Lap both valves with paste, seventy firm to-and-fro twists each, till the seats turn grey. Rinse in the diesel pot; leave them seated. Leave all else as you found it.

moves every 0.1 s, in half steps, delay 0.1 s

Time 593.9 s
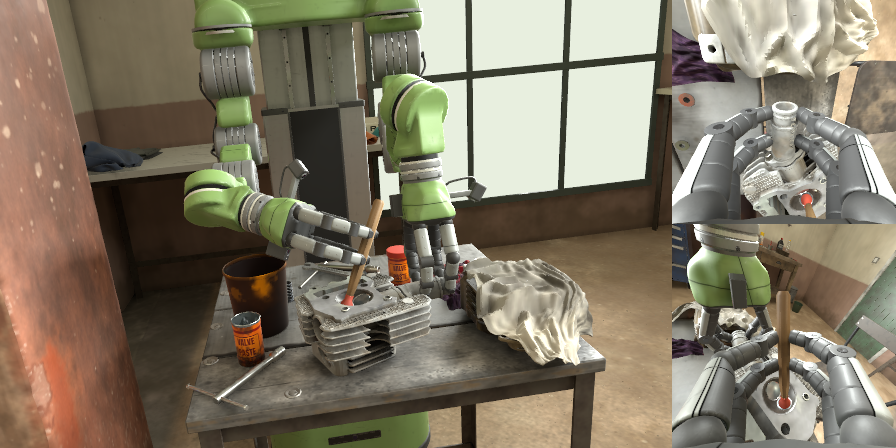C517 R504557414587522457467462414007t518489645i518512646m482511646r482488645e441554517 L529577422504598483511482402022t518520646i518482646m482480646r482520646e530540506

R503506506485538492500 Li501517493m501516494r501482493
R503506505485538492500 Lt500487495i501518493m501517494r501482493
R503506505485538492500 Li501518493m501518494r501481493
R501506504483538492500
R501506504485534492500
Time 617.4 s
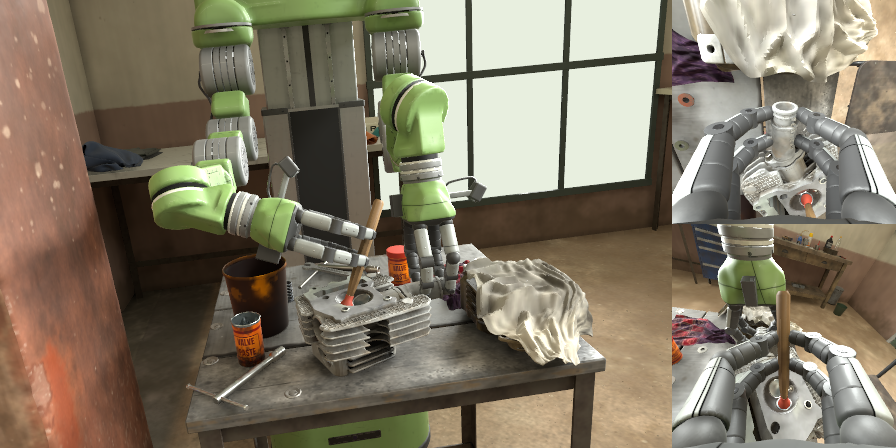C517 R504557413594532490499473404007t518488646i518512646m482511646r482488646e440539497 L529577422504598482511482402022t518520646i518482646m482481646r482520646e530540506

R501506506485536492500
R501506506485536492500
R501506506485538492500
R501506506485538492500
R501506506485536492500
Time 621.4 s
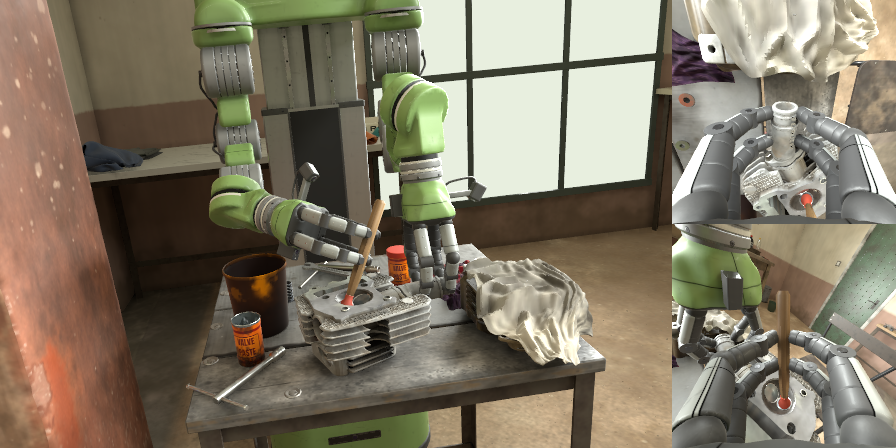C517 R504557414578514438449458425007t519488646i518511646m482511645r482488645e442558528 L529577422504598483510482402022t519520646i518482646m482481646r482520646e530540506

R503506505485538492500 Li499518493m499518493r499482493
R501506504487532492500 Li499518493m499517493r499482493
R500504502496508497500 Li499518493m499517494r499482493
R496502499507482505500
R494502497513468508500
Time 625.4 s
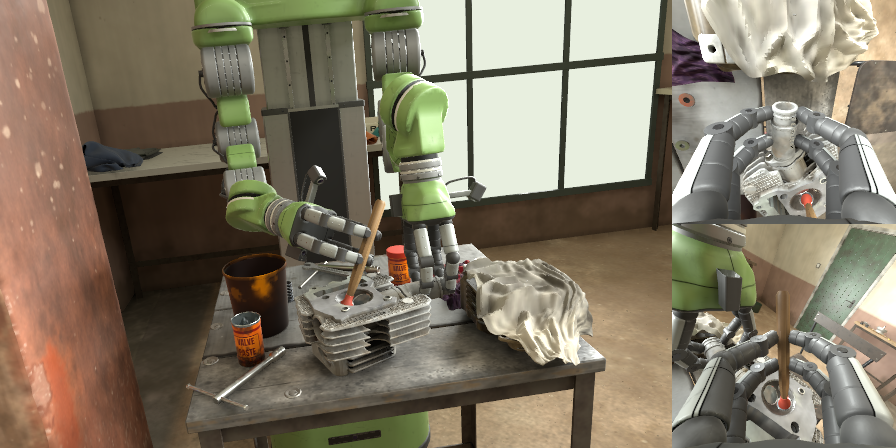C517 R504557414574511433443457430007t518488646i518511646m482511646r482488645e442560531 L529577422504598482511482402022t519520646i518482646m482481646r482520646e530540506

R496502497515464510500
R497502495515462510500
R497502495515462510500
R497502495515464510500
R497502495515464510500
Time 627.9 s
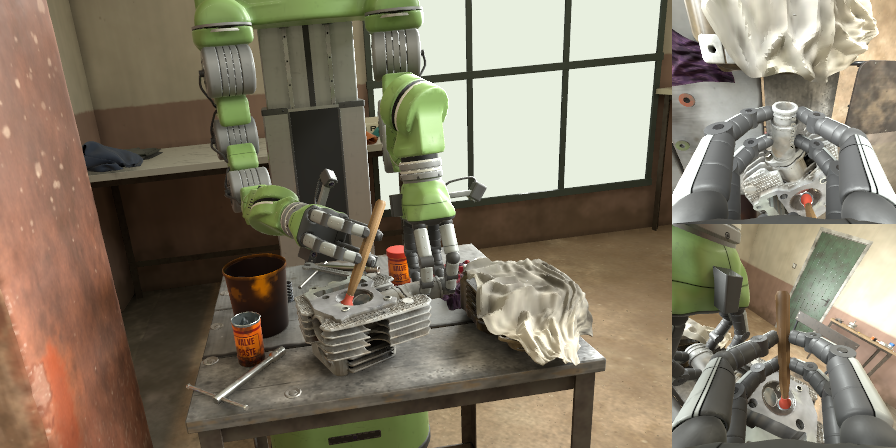C517 R504557414560503420429455445007t518488646i518511646m482511646r482488645e443562537 L529577422504598482510482402022t519520646i518482646m482481646r482520646e530540506

R494502497515464510500
R494502497515464510500
R494502497515464510500
R494502497515464510500
R497502495515462510500
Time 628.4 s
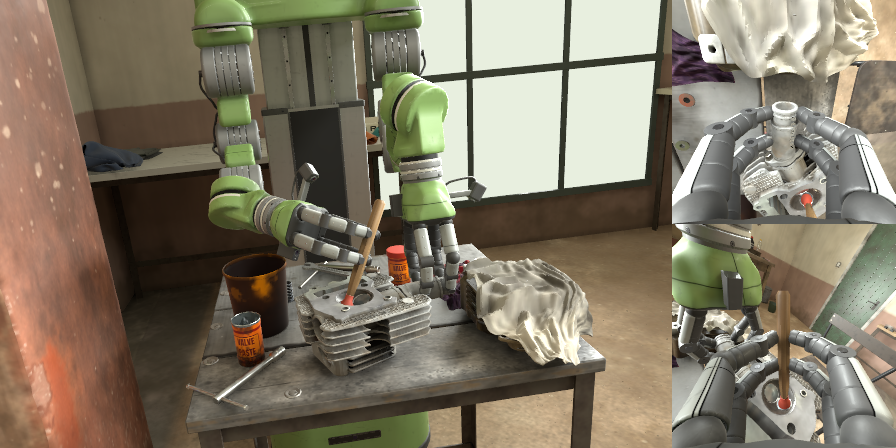C517 R504557414581517444454459421007t518488646i518512646m482511645r482488645e441557524 L529577422504598482511482402022t519520646i518482646m482481646r482520646e530540506

R497502495515462510500
R497502495515464510500
R497502495515464510500i501464476m501466479r501537476
R497502495515462510500
R497502495515462510500
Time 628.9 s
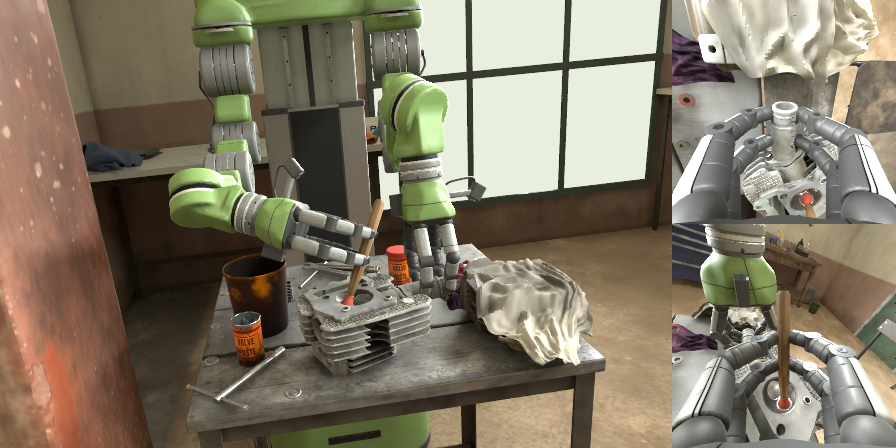C517 R504557414593529477487468406007t518488646i518512646m482511645r482488645e440545505 L529577422504598482511482402022t519520646i518482646m482481646r482520646e530540506

R497502495513468510500
R498504500503494505500
R499506506492520497500
R499506510485534494500
R499506508485536494500
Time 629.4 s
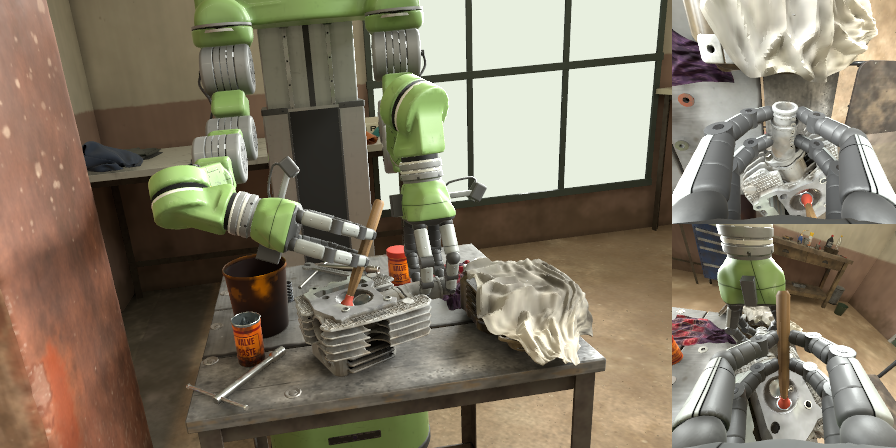C517 R504557413594532491500474404007t518488646i518512646m482511646r482488645e440538496 L529577422504598482511482402022t519520646i518482646m482481646r482520646e530540506

R501506506485536492500
R501506506485536492500
R501506506485536492500
R501506506485538492500
R501506506485538492500
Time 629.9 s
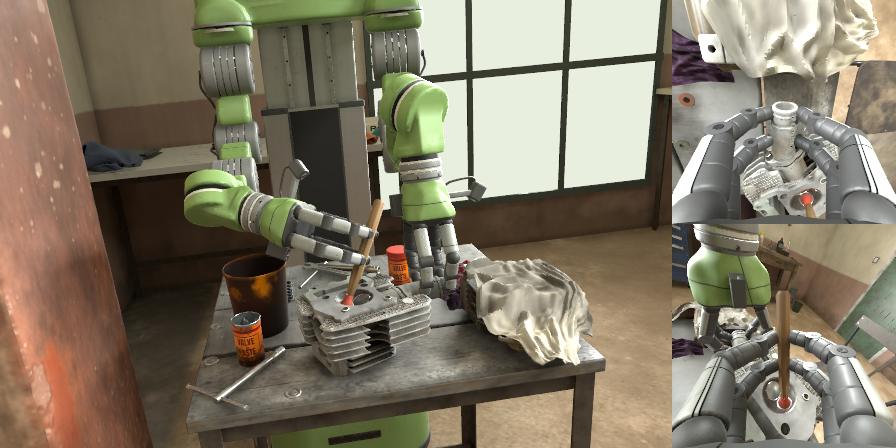C517 R504557414588523460470463412007t518488646i518512646m482511646r482488645e441553517 L529577422504598483511482402022t519520646i518482646m482481646r482520646e530540506

R503506506485538492500
R503506505485536492500
R501506504483536492500
R501506504483538492500
R501506504487536492500
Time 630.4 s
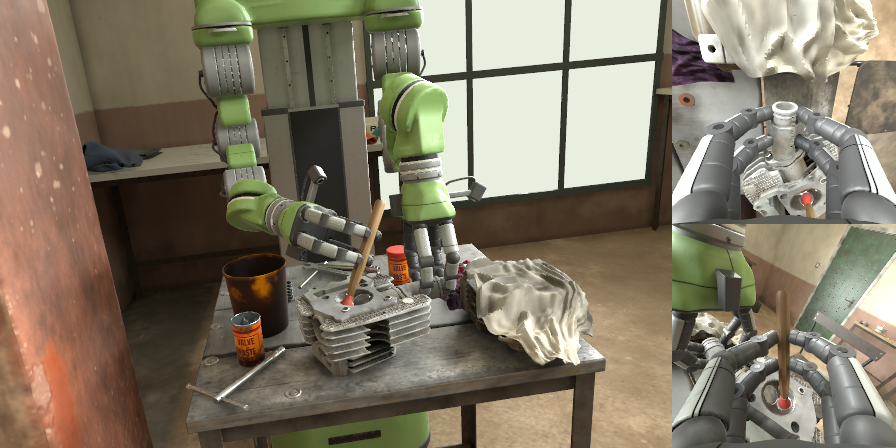C517 R504557414569508428438456436007t518488646i518512646m482511646r482488645e442561534 L529577422504598482511482402022t519520646i518482646m482481646r482520646e530540506

R501506504491522495500
hold
hold
hold
R498502500507486505500
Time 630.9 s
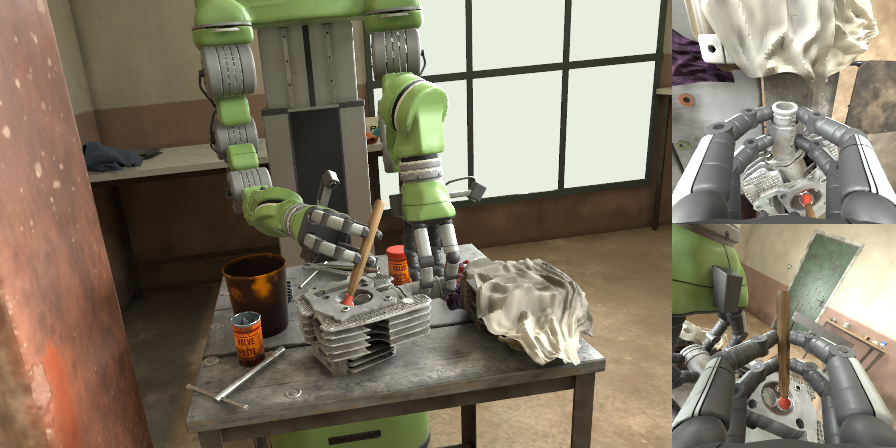C517 R504557414556500417426455450007t518488646i518512646m482511646r482488645e443562539 L529577422504598482511482402022t519520646i518482646m482481646r482520646e530540506

R496502497513472508500
R494502497515466508500
R494502497515464508500
R494502497515462510500
R494502497515462510500
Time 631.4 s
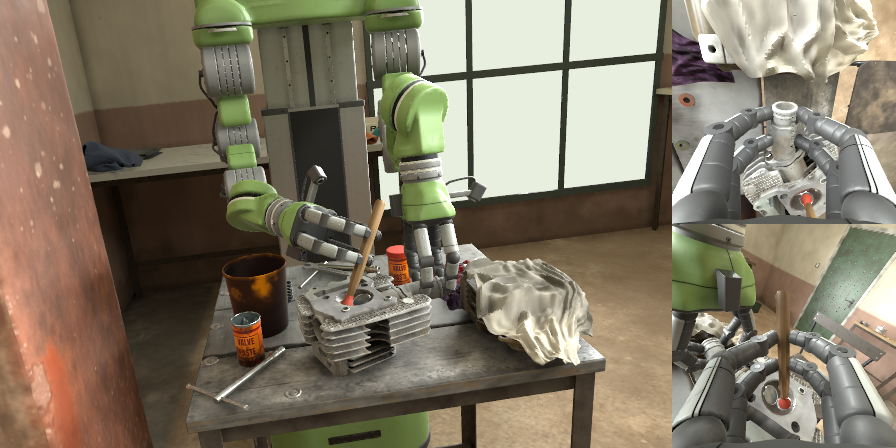C517 R504557414571509430440456433007t518488646i518511646m482511646r482488645e442560531 L529577422504598482511482402022t519520646i518482646m482481646r482520646e530540506

R496502497515464510500
R496502497515464510500
R497502495515462510500
R497502495515462510500
R497502495515464510500
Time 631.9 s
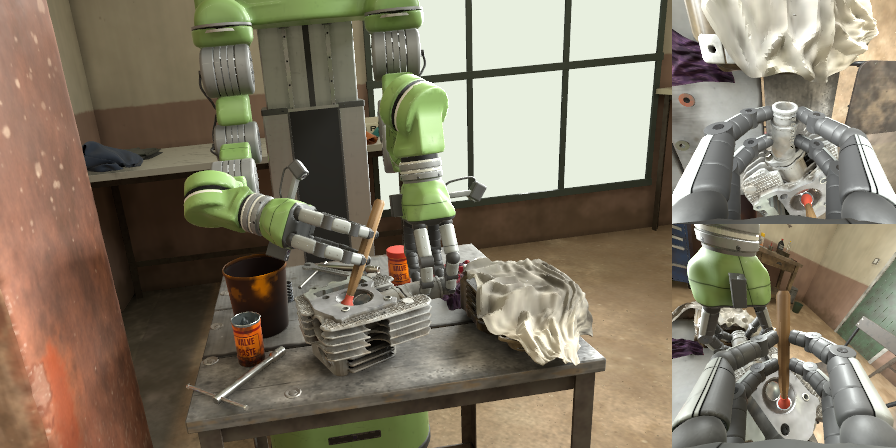C517 R504557414589523460470463412007t518488646i518512646m482511646r482488645e440551513 L529577422504598482511482402022t519520646i518482646m482481646r482520646e530540506

R497502495515464510500
R497502495515464510500
R498502498513468510500
R498504502503492505500
R499506506492520497500
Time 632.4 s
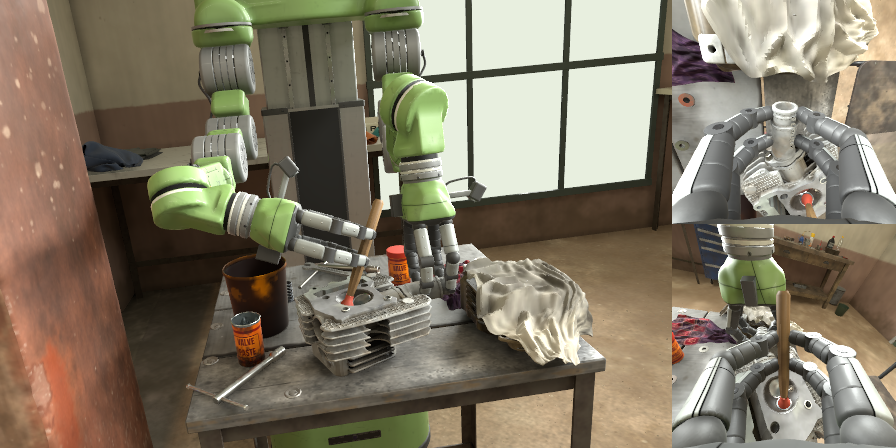C517 R504557413594534498506476403007t518488646i518512646m482511646r482488645e440534492 L529577422504598482511482402022t519520646i518482646m482481646r482520646e530540506

R499506508487534494500
R499506508485536494500i501464476m501466478r501537475
R501506506485536492500
R501506506485536492500i501464476m501466478r501537475
R501506506485538492500i501464476m501466478r501537475
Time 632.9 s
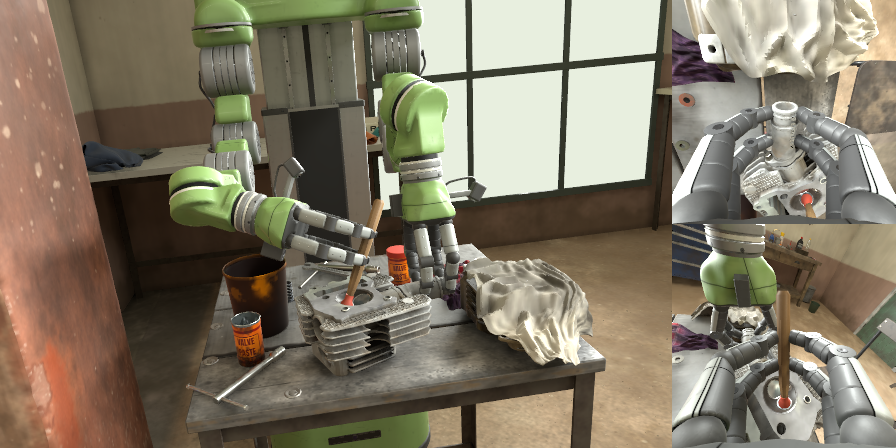C517 R504557414591527470480467408007t518488646i518512646m482511646r482488645e440548509 L529577422504598483511482402022t519520646i518482646m482481646r482520646e530540506

R501506506485538492500i501464476m501466478r501537475
R501506506483536492500i501464476m501466478r501537475
R501506504483536492500i501464476m501466478r501537475
R501506504485538492500i501464476m501466478r501537475
R503506505485538492500i501464476m501466478r501537475
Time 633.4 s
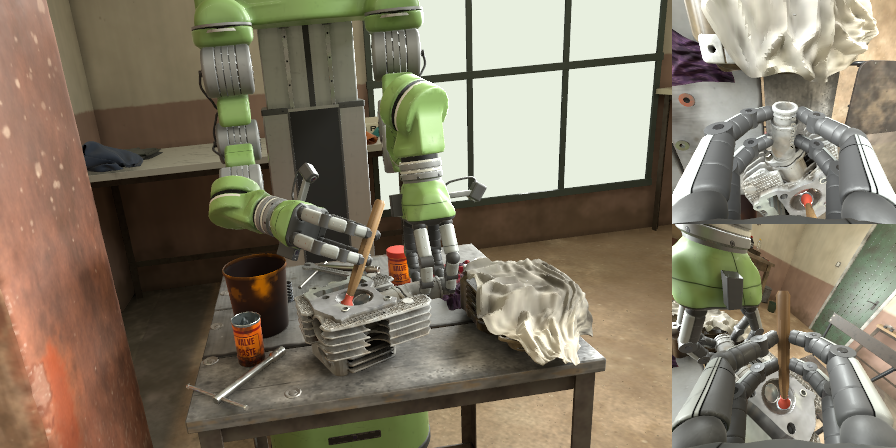C517 R504557414578514438448458426007t518488646i518512646m482511645r482488645e442558528 L529577422504598483511482402022t519520646i518482646m482481646r482520646e530540506

R503506505485538492500i501464476m501466478r501537475
R501506504487532492500i501464476m501466478r501537475
R498504502496506497500i501464476m501466478r501537475
R496502499507480505500i501464476m501466478r501537475
R494502497513468508500i501464477m501466479r501537476
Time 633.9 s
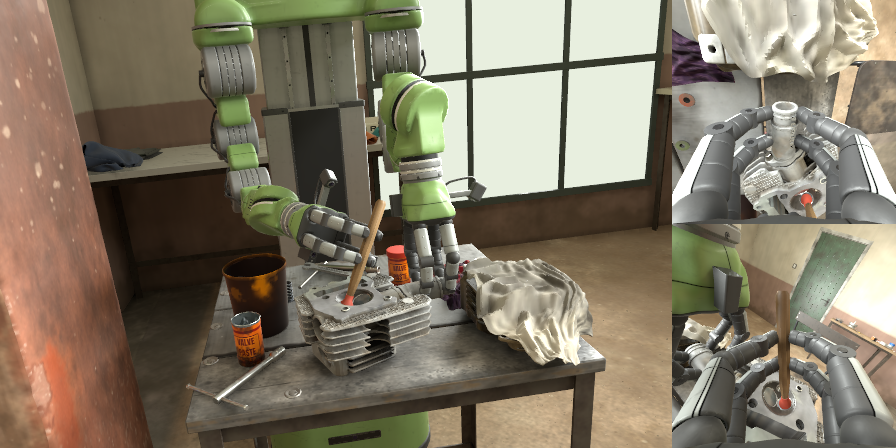C517 R504557414561503420430455445007t518488646i518512646m482511646r482488645e443562537 L529577422504598482511482402022t519520646i518482646m482481646r482520646e530540506

R494502497515464510500i501464477m501466479r501537476
R494502497515464510500i501464477m501466479r501537476
R494502497515464510500i501464477m501466479r501537476
R496502497515464510500i501464477m501466479r501537476
R496502497515464510500i501464477m501466479r501537476
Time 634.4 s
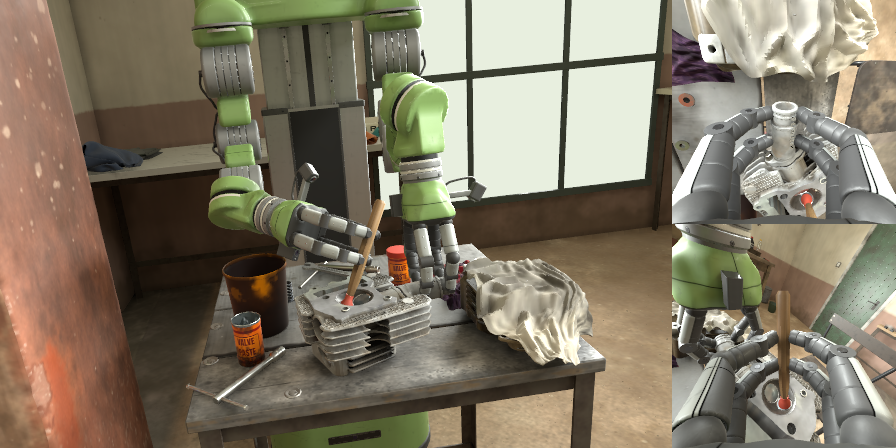C517 R504557414581516444454459421007t518488646i518512646m482511645r482488645e441557524 L529577422504598482511482402022t519520646i518482646m482481646r482520646e530540506

R497502495515462510500i501464476m501466478r501537475
R497502495515462510500i501464476m501466478r501537475
R497502495515462510500i501464477m501466479r501537476
R497502495515464510500i501464476m501466479r501537475
R497502495515464510500i501464476m501466479r501537475
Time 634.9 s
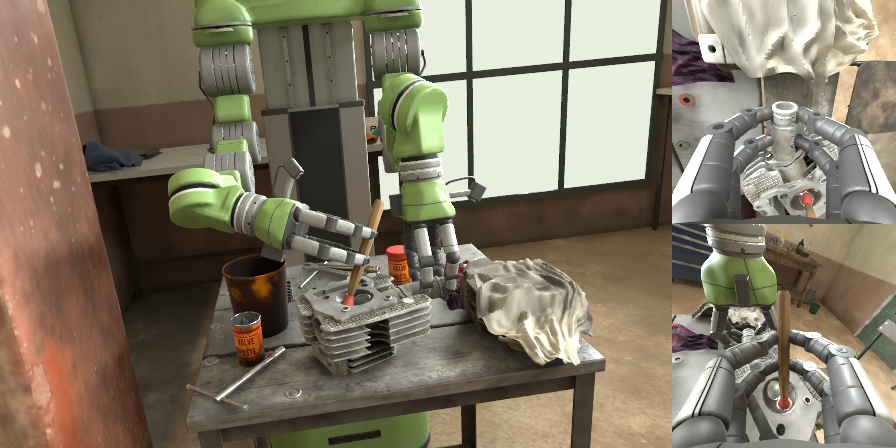C517 R504557414593529478487468406007t518488646i518512646m482511645r482488645e440545504 L529577422504598482511482402022t519520646i518482646m482481646r482520646e530540506

R498502498513468510500
R498504502503492505500i501464477m501466479r501537476
R499504506492520497500i501464477m501466479r501537476
R499506508487534494500i501464477m501466479r501537476
R499506508485536494500i501464476m501466478r501537475
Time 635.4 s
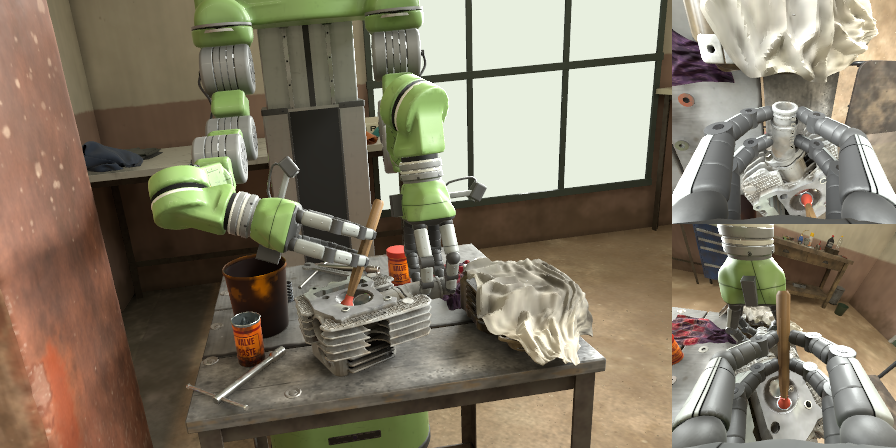C517 R504557413594533494503475403007t518488646i518512646m482511645r482488645e440538496 L529577422504598483511482402022t519520646i518482646m482481646r482519646e530540506

R501506506485536492500i501464476m501466478r501537475
R501506506485536492500i501464476m501466478r501537475
R501506506483536492500i501464477m501466479r501537476
R501506506485538492500i501464476m501466478r501537475
R501506506485538492500i501464476m501466478r501537475
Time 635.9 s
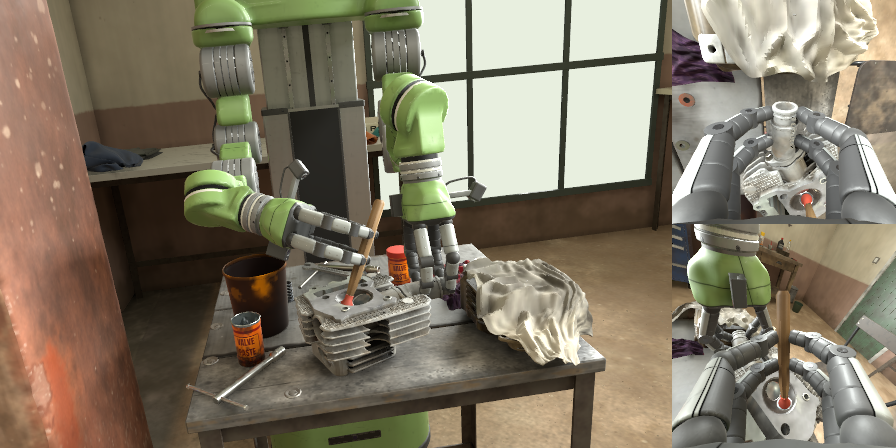C517 R504557414587522457467462414007t518488646i518512646m482511645r482488645e441553517 L529577422504598483510482402022t519520646i518482646m482481646r482520646e530540506

R503506505485538492500i501464476m501466478r501537475
R501506504485538492500i501464477m501466479r501537476
R501506504485536492500i501464477m501466479r501537476
R501506504485536492500i501464476m501466478r501537475
R501506504485536492500i501464476m501466478r501537475
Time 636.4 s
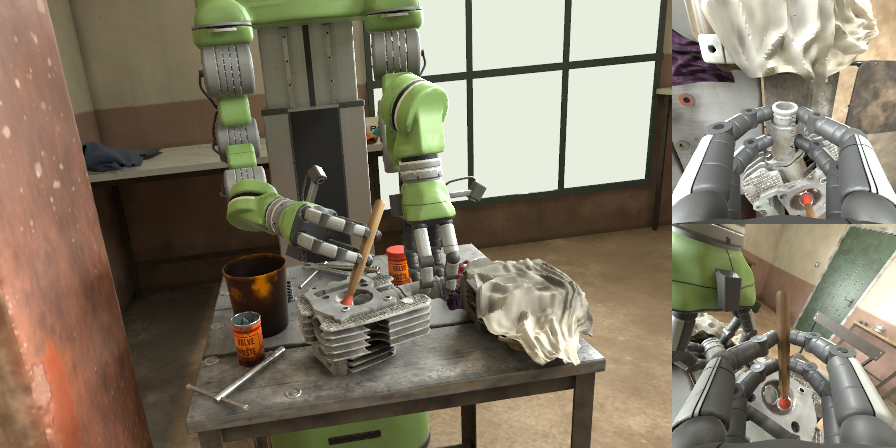C517 R504557414569508428438456435007t518488646i518512646m482511646r482488645e442561534 L529577422504598482510482402022t519520646i518482646m482481646r482520646e530540506

R501506504488524496500i501464476m501466478r501537475
Ri501464477m501466479r501537476
R498504502500502500500i501464477m501466479r501537476
Ri501464477m501466479r501537476
Ri501464476m501466478r501537475
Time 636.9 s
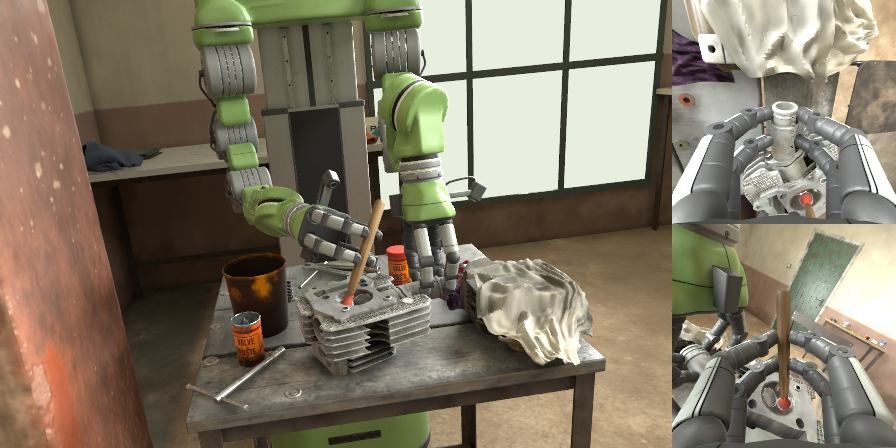C517 R504557414556500417426455450007t518488646i518512646m482511646r482488645e443562539 L529577422504598482510482402022t519520646i518482646m482481646r482519646e530540506

R498504500500498500500i501464476m501466478r501537475
R498502500505486505500i501464476m501466478r501537475
R496502497513472508500i501464476m501466479r501537476
R494502497515466508500
R494502497515464510500
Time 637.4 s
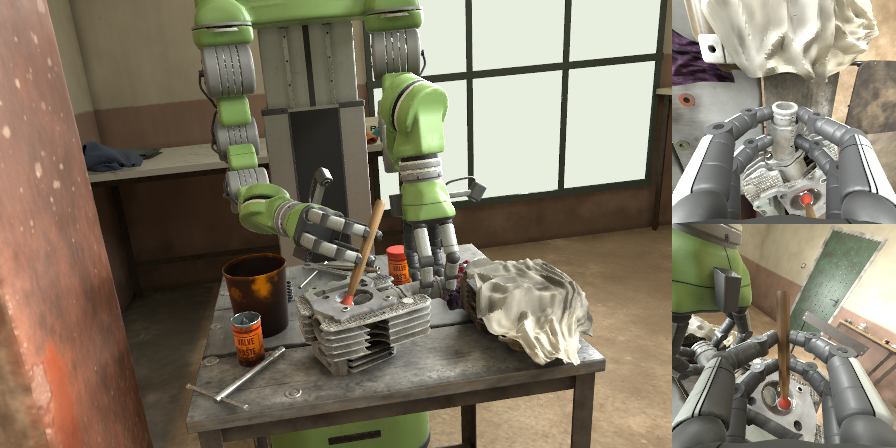C517 R504557414564505423433455441007t518488646i518511646m482511645r482488645e443562536 L529577422504598482510482402022t519520646i518482646m482481646r482520646e530540506

R494502497515462510500
R494502497515462510500
R494502497515464510500
R496502497515464510500
R497502495515462510500
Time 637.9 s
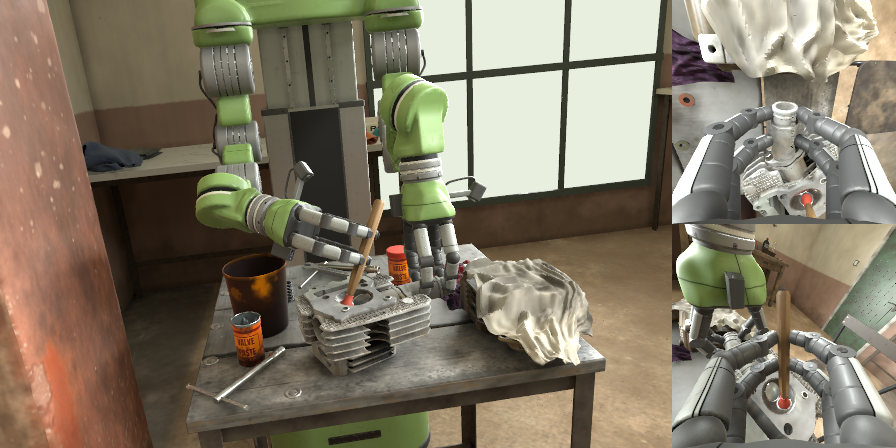C517 R504557414585519450460460417007t518488646i518512646m482511645r482488645e441556521 L529577422504598482510482402022t519520646i518482646m482481646r482520646e530540506

R497502495515464510500
R497502495515464510500
R497502495515462510500
R497502495515462510500
R499502496513468510500
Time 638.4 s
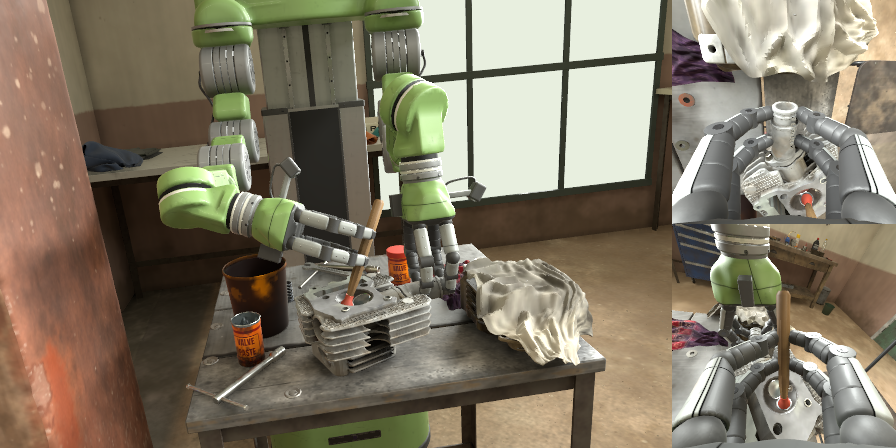C517 R504557413594531488497472404007t518488646i518512646m482511645r482488645e440542500 L529577422504598482511482402022t519520646i518482646m482481646r482520646e530540506

R498504500503494505500
R499504506492520497500
R499506510485534494500
R499506508485536494500
R501506508485536492500i501464476m501466478r501537475
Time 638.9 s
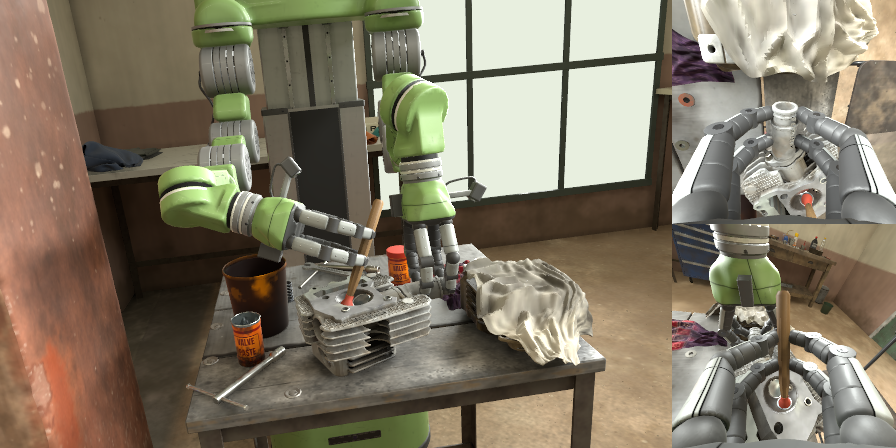C517 R504557414593530480489470405007t518488646i518512646m482511646r482488645e440542501 L528577422504598482511482402022t519520646i518482646m482481646r482520646e530540506

R501506506485536492500i501464476m501466478r501537475
R501506506485536492500i501464476m501466478r501537475 Lt499487495i501517493m501518493r501482492
R501506506485538492500i501464476m501466478r501537475 Li501517493m501518493r501482492
R501506506485538492500i501464476m501466478r501537475 Li501517493m501518493r501482493
R503506505485536492500i501464476m501466478r501537475
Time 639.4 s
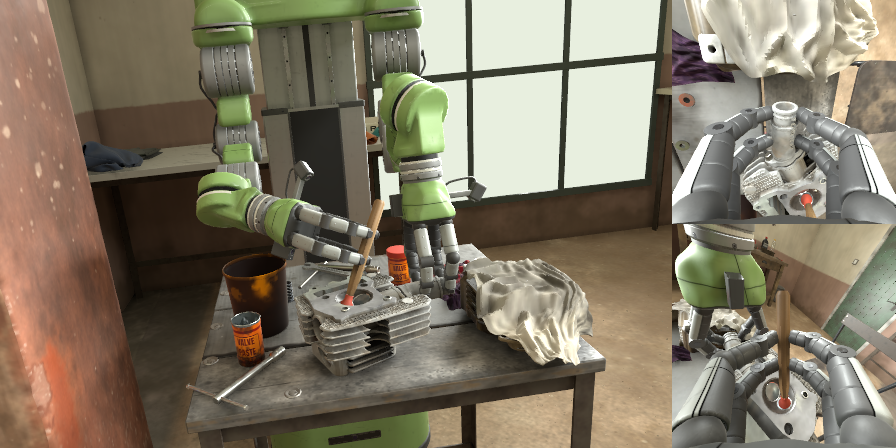C517 R504557414583518447457460419007t518488646i518512646m482511646r482488645e441555521 L529577422504598483511482402022t518520646i518482646m482481646r482519645e530540506

R503506505485536492500i501464476m501466478r501537475 Li501518493m501519493r501481493
R501506504483538492500i501464476m501466479r501537476 Li501518493m501519493r501481493
R501506504483538492500i501464476m501466479r501537476 Li501518493m501519493r501481493
R501506504487532492500i501464476m501466479r501537476 Li501518493m501519493r501481493
R500504502498508500500
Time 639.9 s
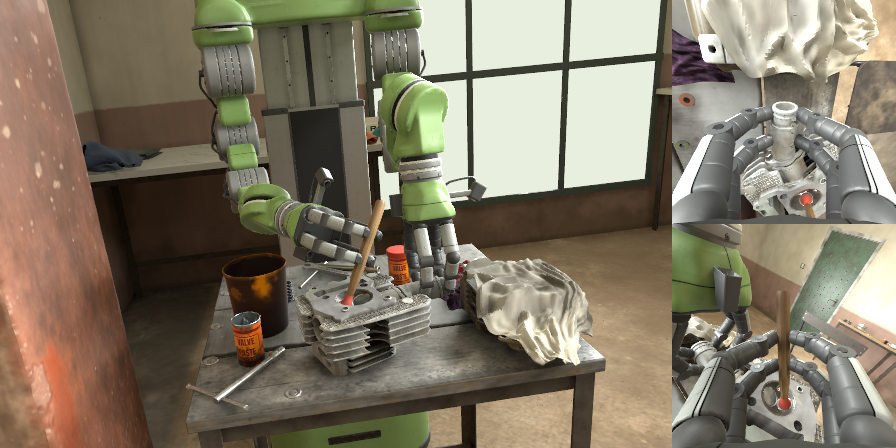C517 R504557414562503421431455444007t518488646i518511646m482511646r482488645e443562536 L529577422504598482511482402022t518520646i518482646m482481646r482519646e530540506

R496502499507480505500i501464476m501466479r501537476
R494502497513468508500i501464477m501466479r501537476
R494502497515464508500i501464476m501466479r501537476
R494502497515464510500i501464476m501466479r501537476
R494502497515464510500i501464476m501466479r501537476
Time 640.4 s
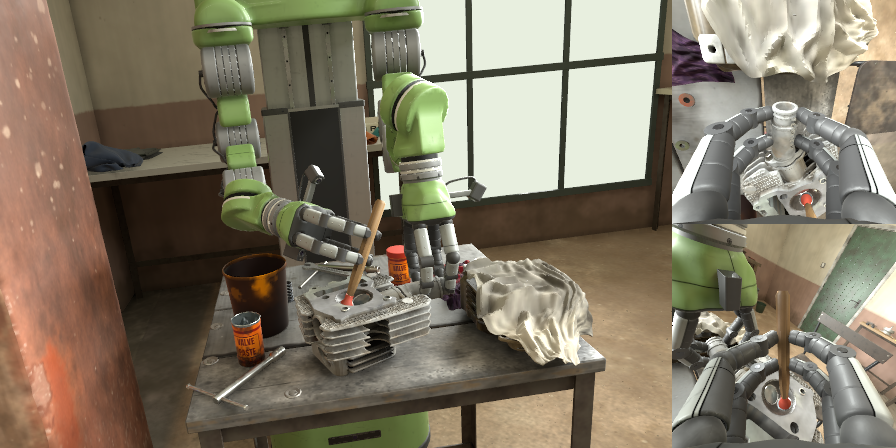C517 R504557414576512436446458428007t518488646i518511646m482511646r482488645e442560531 L529577422504598482511482402022t518520646i518482646m482481646r482519646e530540506

R496502497515462510500i501464476m501466479r501537476
R497502495515462510500i501464476m501466479r501537476
R497502495515464510500i501464476m501466479r501537476
R497502495515464510500
R497502495515464510500
